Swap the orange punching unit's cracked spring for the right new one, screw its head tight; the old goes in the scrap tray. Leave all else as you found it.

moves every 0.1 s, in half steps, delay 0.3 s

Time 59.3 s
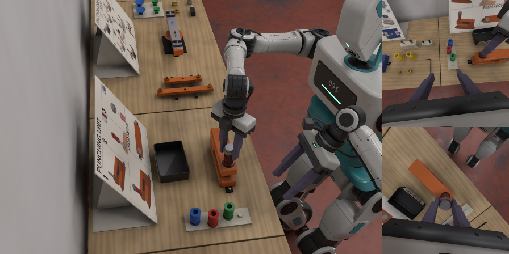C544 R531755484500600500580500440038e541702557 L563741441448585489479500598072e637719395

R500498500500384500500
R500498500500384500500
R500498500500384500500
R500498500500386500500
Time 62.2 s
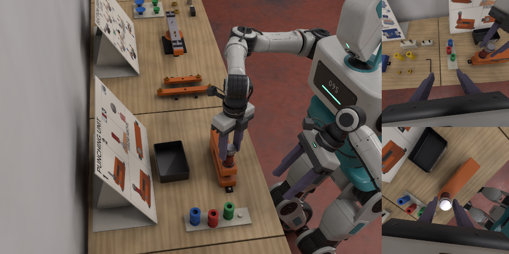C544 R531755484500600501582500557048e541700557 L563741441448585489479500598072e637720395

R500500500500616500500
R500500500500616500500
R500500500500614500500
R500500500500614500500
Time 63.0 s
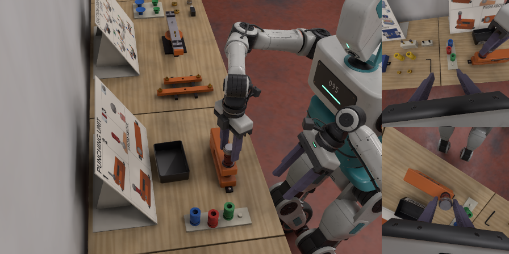C544 R531755484500600500542500409048e542697558 L563741441448585489479500598072e637720395

R500498500500614500500
R500500500500616500500
R500500500500608500481
R500500500500566500500
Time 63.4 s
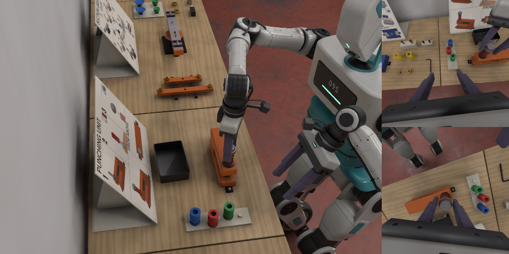C544 R532755484500600500459500409048e543693558 L563741441448585489479500598072e637720395

R500500500500524500500
R500500500
hold
hold
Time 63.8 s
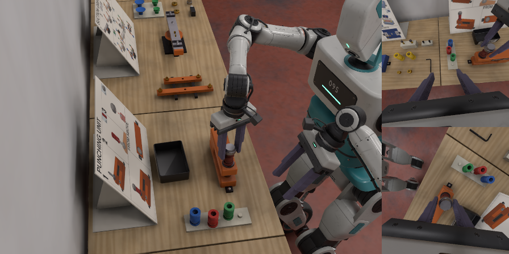C544 R531755484500600500413500450048e544691558 L563741441448585489479500598072e637720395

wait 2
R500500500500452500500
R500500500500402500500
R500498500500386500500
R500498500500386500500
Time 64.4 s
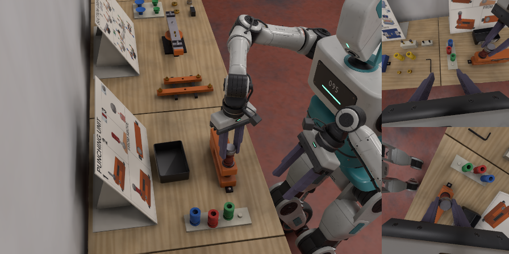C544 R531755484500600500413500451038e544691558 L563741441448585489479500598072e637720395

R500500500500384500500
R500500500500384500500
R500500500500386500500
R500500500500386500500
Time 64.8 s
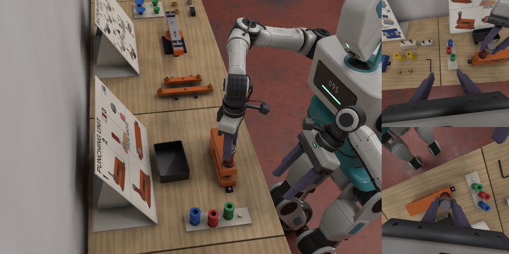C544 R531755484500600500473500404038e543694558 L563741441448585489479500598072e637720395

R501500501500384500500
R501500501500384500500
R500500500500384500500
R500500500500384500500
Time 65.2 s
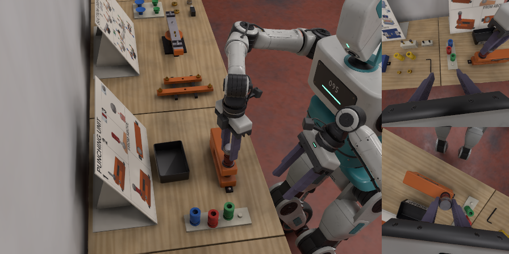C544 R531755484500600500556500417038e542696558 L563741441448585489479500598072e637720395

R500500500500386500500
R500500500500386500500
R500500500500384500500
R500500500500384500500
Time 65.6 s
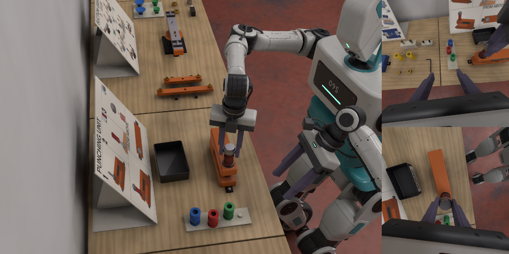C544 R531755484500600500598500479038e541699557 L563741441448585489479500598072e637720395

R500500500500386500500
R500500500500386500500
R500500500500384500500
R500500500500384500500
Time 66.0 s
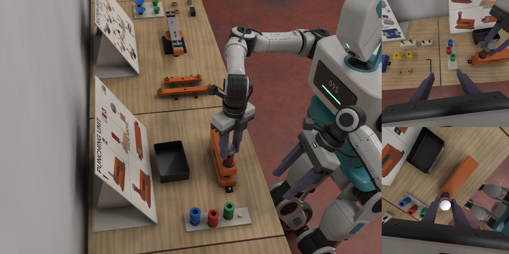C544 R531755484500600500572500569038e541701557 L563741441448585489479500598072e637720395

R500500500500384500500
R500500500500384500500
R500500500500386500500
R500500500500394500510
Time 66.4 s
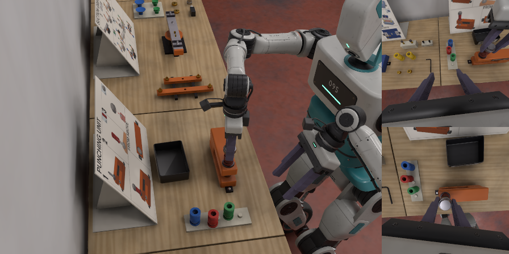C544 R531755484500600500494500600038e541702557 L563741441448585489479500598072e637720395

R500500500500432500500
hold
R500500500500496500500
hold
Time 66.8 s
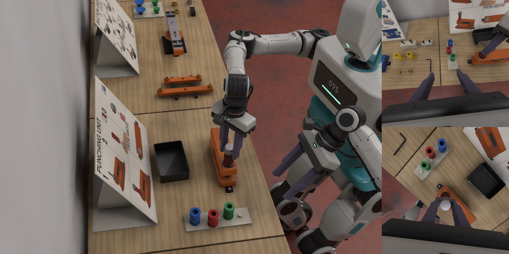C544 R531755484500600500422500563038e541703557 L563741441448585489479500598072e637720395

hold
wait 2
R500500500500548500500
R500500500500596500500
R500498500500614500500
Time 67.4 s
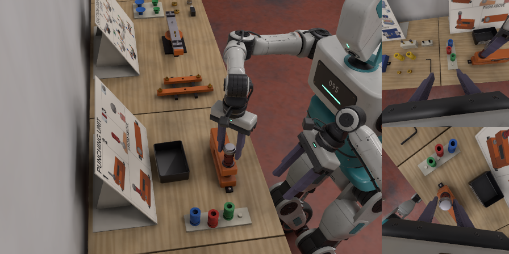C544 R531755484500600500415500553048e540703557 L563741441448585489479500598072e637720395

R500498500500616500500
R500500500500616500500
R500502500500616500500e502488504
R500500500500614500500
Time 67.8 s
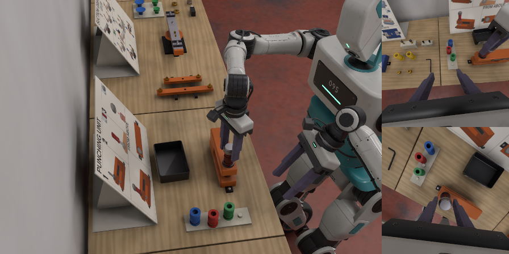C544 R531754484500600500457500590048e541703557 L563741441448585489479500598072e637720395

R500498500499614501500
R500500500499616501500
R500500500499616499500
R500500500499614499500
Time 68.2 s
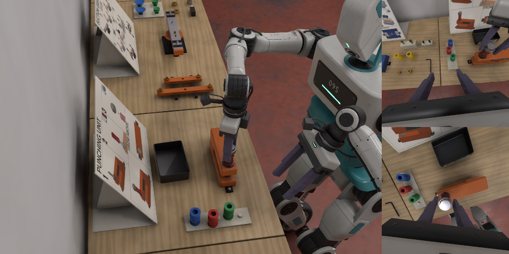C544 R531754484500600501542499591048e541700557 L563741441448585489479500598072e637719395

R500500500500614500500
R500500500500614500500
R500500500500616500500
R500500500500616500500
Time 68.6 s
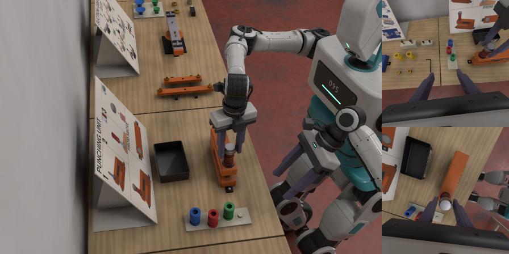C544 R531754484500600500596500527048e541699557 L563741441448585489479500598072e637719395

R500500500500614500500
R500500500500614500500
R500500500500616500500
R500500500500616500500
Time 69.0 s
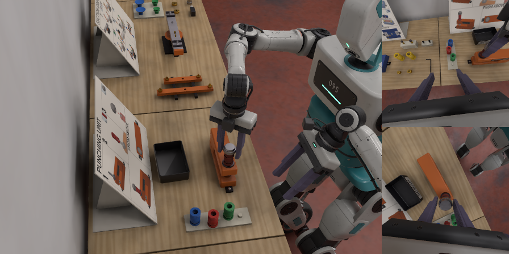C544 R531754484500600500588500453048e542697557 L563741441448585489479500598072e637719395

R500500500500614500500
R500500500500614500500e507480501
R500500500500614500500
R501498499500616500500
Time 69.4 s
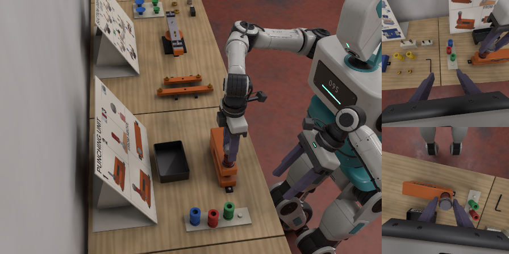C544 R531754484500600500511500401048e542695558 L563741441448585489479500598072e637719395

R500500500500608500481
R500500500500566500500
R500500500500524500500
hold
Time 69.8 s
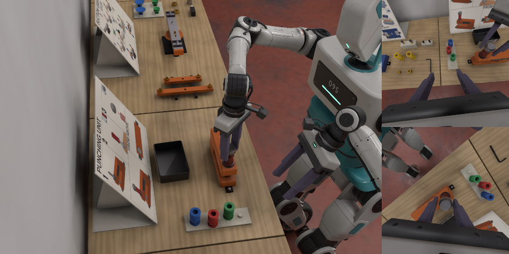C544 R531754484500600500431500427048e543692558 L563741441448585489479500598072e637720395

R500500500
hold
hold
hold
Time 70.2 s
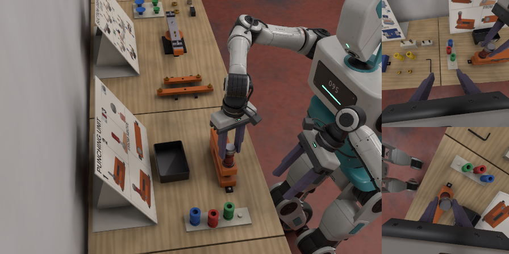C544 R531755484500600500413500451039e544691558 L563741441448585489479500598072e637720395

R500500500500450500500
R500500500500402500500
R500500500500386500500
R500500500500386500500
R500500500501386501500
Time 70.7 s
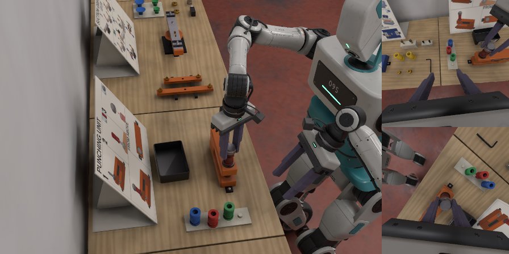C544 R531755484500600500428500431038e544691558 L563741441448585489479500598072e637720395

R500500500501386501500
R500500500500384500500
R500500500500384500500
R500500500501384501500
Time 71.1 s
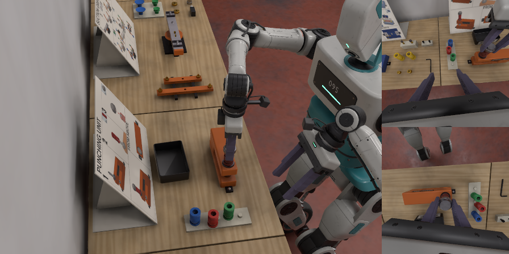C544 R531754484500600500505500400038e542694558 L563741441448585489479500598072e637720395

R500500500500386500500
R500500500500386500500
R500500500501384501500
R500500500500384500500
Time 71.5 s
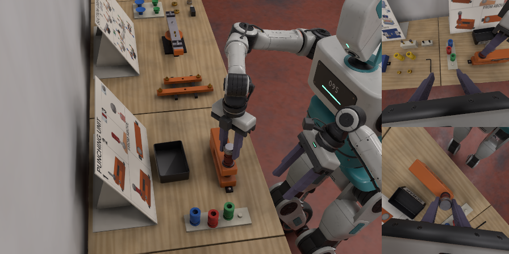C544 R531754484500600500580500440038e542697558 L563741441448585489479500598072e637720395

R500500500500384500500
R500500500500384500500
R500500500500386500500
R500500500500386500500
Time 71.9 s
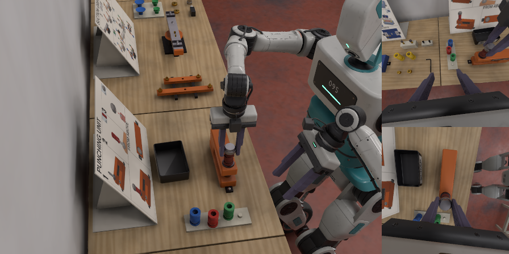C544 R531754484500600500598500522038e541699557 L563741441448585489479500598072e637720395

R500500500500384500500
R500500500500384500500
R500500500500386500500
R500500500500386500500
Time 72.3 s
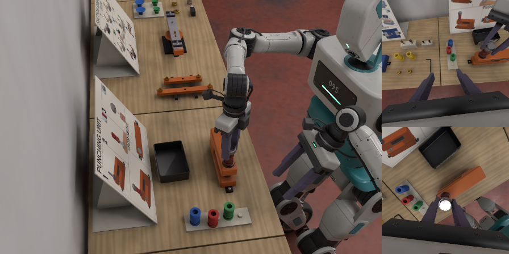C544 R531754484500600500547500588038e541701557 L563741441448585489479500598072e637720395

R500500500500384500500
R500500500500384500500
R500500500500392500510
R500500500500432500500
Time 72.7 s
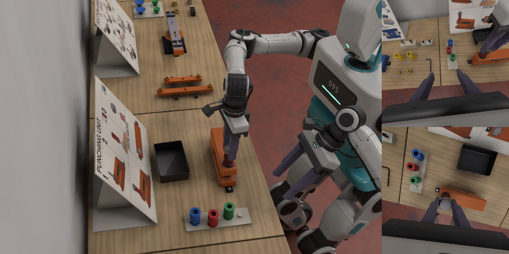C544 R531754484500600500463500593038e541702557 L563741441448585489479500598072e637720395

hold
hold
hold
R500500500500500500500
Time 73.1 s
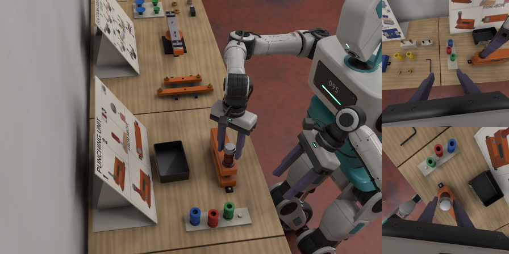C544 R531754484500600500416500554048e541703556 L563741441448585489479500598072e637720395

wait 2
R500500500500548500500
R500500500500596500500
R500500500500614500500
R500500500500616500500
R500500500500616500500
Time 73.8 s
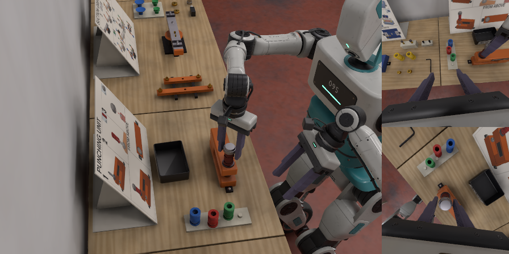C544 R531754484500600500424500565048e541703556 L563741441448585489479500598072e637720395

R500500500500614500500e502486504
R500500500500614500500
R500498500499616501500
R500500500499616501500
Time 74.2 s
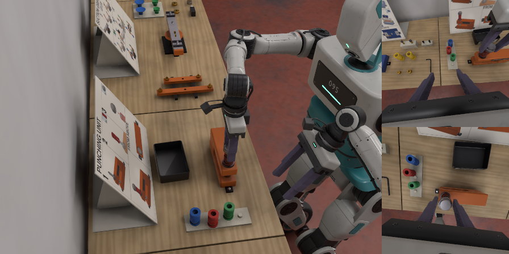C544 R531754484500600500500500600048e541702556 L563741441448585489479500598072e637720395

R500500500500614500500
R500500500499614499500
R500500500499616499500
R500500500500616500500
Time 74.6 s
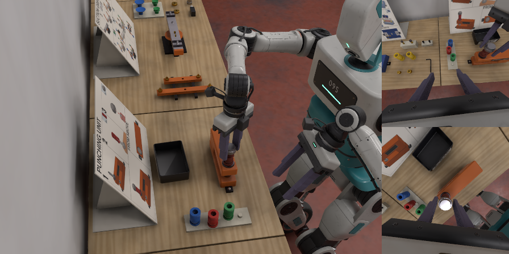C544 R531754484499600500576500565048e541700557 L563741441448585489479500598072e637719395

R500500500500614500500
R500500500500614500500
R500500500500616500500
R500500500500616500500
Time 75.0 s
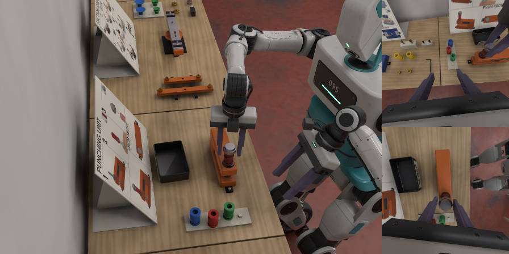C544 R531754484500600500599500484048e541698557 L563741441448585489479500598072e637719395

R500500500500614500500
R500500500500614500500
R500500500500614500500
R500500500500614500500
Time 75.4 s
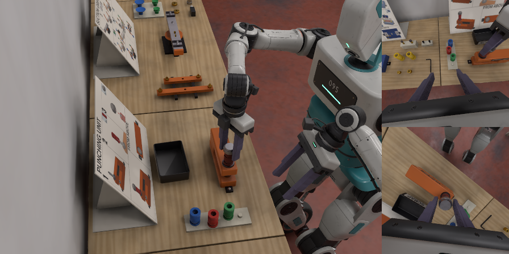C544 R531754484500600500552500414048e542696558 L563741441448585489479500598072e637719395

R500500500500616500500
R500500500500616500500e507480501
R501500501500606500481
R500498500500566500500
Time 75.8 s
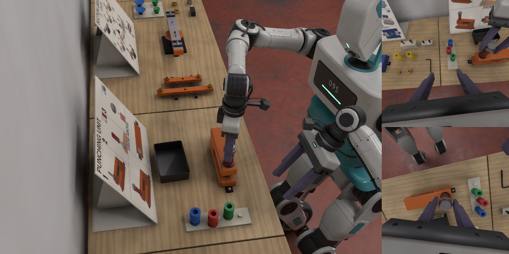C544 R531754484500600500469500405048e542694558 L563741441448585489479500598072e637719395

R500500500501524499500
hold
R500500500500500500500
hold
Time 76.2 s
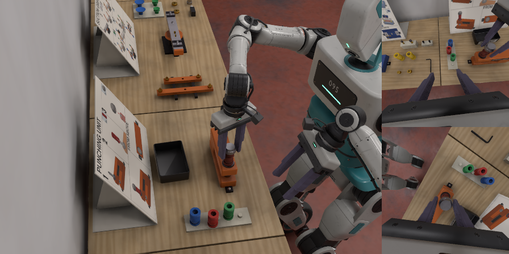C544 R531754484500600500414500449048e544691558 L563741441448585489479500598072e637720395

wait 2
R500500500500452500500
R500500500500404500500
R500500500500386500500
R500500500500386500500
